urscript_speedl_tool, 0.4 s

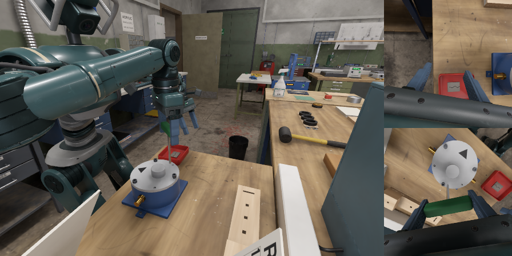R -65 219 454, 0 100 -1, -46 1 89, 79. L -3 311 697, 34 91 -23, -55 0 -84, 66. Base. Camera 443, 0 40 91, 100 0 0

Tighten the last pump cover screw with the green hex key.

speedl(in_tool([-0.002, -0.011, 0.012, -0.01, 0.00, -0.13]), a=5) # right
rq_move(94) # right
speedl(in_tool([0.000, 0.000, 0.000, 0.00, 0.00, 0.00]), a=5) # left
rq_move(102) # left
set_base([0.000, 0.000, 0.000])
